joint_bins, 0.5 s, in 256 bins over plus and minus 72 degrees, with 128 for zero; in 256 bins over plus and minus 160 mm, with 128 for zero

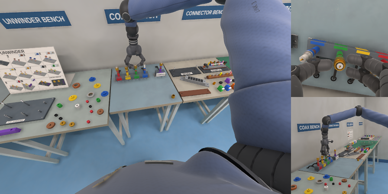R joints 115 20 -117 90 -72 24 60, 836 -64 111, -1 0 -100, -14 99 0, 27, tips 0 -25 158, 15 24 161, -15 24 160. Torso joints 550. Base. Camera 133 -18 562, 63 -12 -77, -18 -98 0

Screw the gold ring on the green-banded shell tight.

136 123 114 130 141 136 37 46 128 128 128 128 128 128 128 128 128 127 128 128 128
